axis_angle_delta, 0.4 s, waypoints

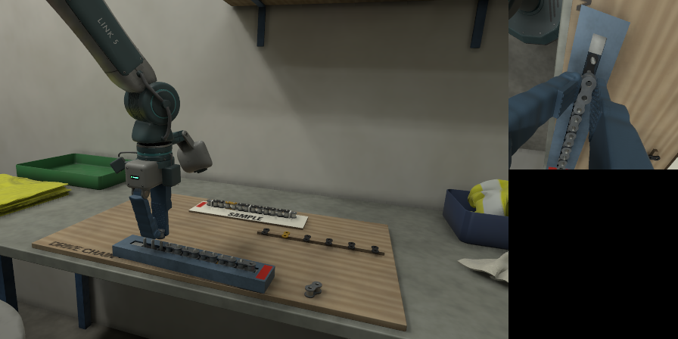R 356 -218 71, 5 -2 -100, 98 -21 5, 16. Base. Camera -247 -481 345, 97 13 -22, 14 -99 5

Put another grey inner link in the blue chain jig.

position: 0.1 0.0 -1.0; rotation: 0.65 -0.76 -0.02 0.7; gripper: 1.0
